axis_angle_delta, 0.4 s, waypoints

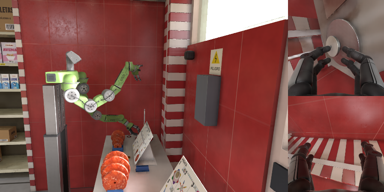R 647 179 772, 44 86 -26, 12 23 97, 126, tips 18 -74 147, 18 74 147, -18 74 147, -18 -74 147. L 647 352 77, 75 -21 -63, -59 21 -78, 28, tips 19 22 146, 18 -22 146, -18 -22 147, -18 23 147. Base. Camera 484 -1673 864, 11 98 -17, 99 -11 1

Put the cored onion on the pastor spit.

right position: 0.0 -0.1 0.0; thumb: 0.0 0.0 0.0; index: 0.0 0.0 0.0; middle: 0.0 0.0 0.0; ring: 0.0 0.0 0.0
left position: -4.7 -14.3 5.9; rotation: 0.64 0.05 -0.76 26.2; gripper: 6.1; thumb: 0.0 1.6 0.0; index: 0.0 -1.7 0.0; middle: 0.0 -1.7 0.0; ring: 0.0 1.6 0.0
base: 0.0 0.0 0.0
